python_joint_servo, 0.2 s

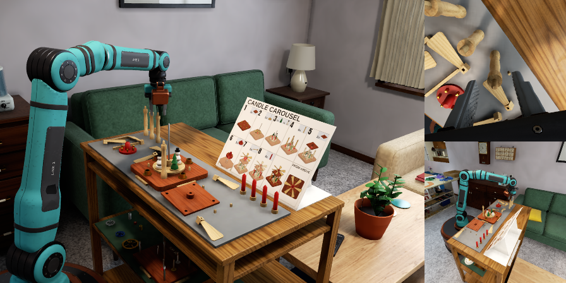R joints -24 10 90 0 80 140, 698 279 150, 0 0 -100, 90 -45 0, 44. Base. Camera -205 -1133 675, 61 70 -36, 77 -64 4
arm.servo_j([-0.414, 0.170, 1.577, -0.002, 1.395, 2.447])
arm.gripper.move(0.044)
base.move(0.000, 0.000, 0.000)

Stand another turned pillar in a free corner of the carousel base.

arm.servo_j([-0.415, 0.174, 1.610, -0.004, 1.360, 2.449])
